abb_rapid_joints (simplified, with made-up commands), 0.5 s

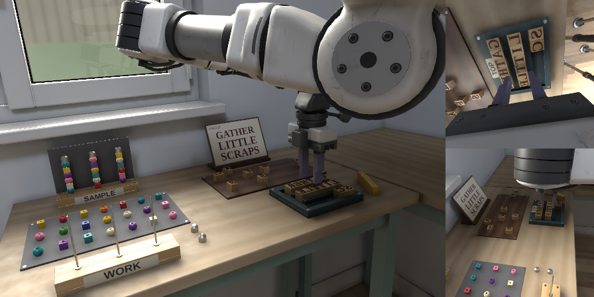R joints -8 100 103 125 89 74 -6, 480 -309 56, 0 0 -100, -94 33 0, 36. Torso joints 632. Base. Camera 129 339 336, 67 -69 -27, -72 -69 -6
MoveAbsJ [-8.3,100.0,103.3,125.3,89.5,73.5,-6.5], v10, fine, tool0;
g_MoveTo 35.8;
Set_torso [632.4];
Set_base [0.0,0.0,0.0];

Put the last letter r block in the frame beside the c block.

MoveAbsJ [-19.6,100.3,103.8,117.3,87.0,73.2,11.0], v300, fine, tool0;
Set_base [-0.3,0.0,0.0];
